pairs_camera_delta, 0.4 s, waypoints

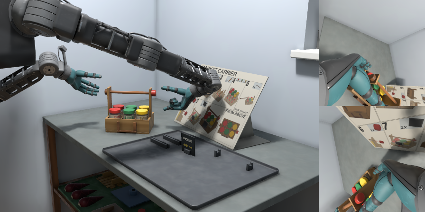R 24 -31 1460, -99 -2 16, 9 77 63, 71, tips 15 -12 123, 15 106 124, 6 44 75, -10 40 66. L -263 -100 1447, 96 20 18, 25 -37 -89, 96, tips 15 12 123, 21 -106 124, 4 -106 125, -12 -107 122. Base. Camera 474, 0 -97 -25

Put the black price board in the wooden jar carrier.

R: position x=+1 y=+9 z=-31 rotation rx=+1.1 ry=+1.3 rz=-8.0 grip=-27 thumb thumb_x=+1 thumb_y=+20 thumb_z=+1 index index_x=+0 index_y=-19 index_z=+2 middle middle_x=+0 middle_y=+0 middle_z=+1 ring ring_x=+0 ring_y=+0 ring_z=-1 | L: position x=-16 y=+6 z=+21 rotation rx=+4.0 ry=-3.9 rz=+5.1 grip=-1 thumb thumb_x=+0 thumb_y=+0 thumb_z=+0 index index_x=+0 index_y=+0 index_z=+0 middle middle_x=+0 middle_y=+1 middle_z=+1 ring ring_x=-1 ring_y=+0 ring_z=+0 | base forward=+0 left=+0 turn_left=+0.0
